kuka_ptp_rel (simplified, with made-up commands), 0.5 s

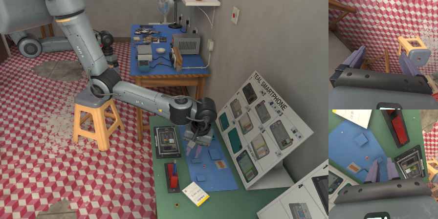R joints 8 10 79 79 -20 -97 -78, 189 -653 72, 3 12 -99, -33 94 11, 23. L joints 12 -6 -25 79 -4 -92 30, 462 38 81, 0 0 -100, 0 100 0, 94. Torso joints 608. Base. Camera -414 -901 721, 69 44 -58, 55 -83 3

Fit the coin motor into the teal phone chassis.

R: PTP_REL {A1 1.37, A2 12.79, A3 1.08, A4 -22.13, A5 -17.49, A6 5.27, A7 -26.67}
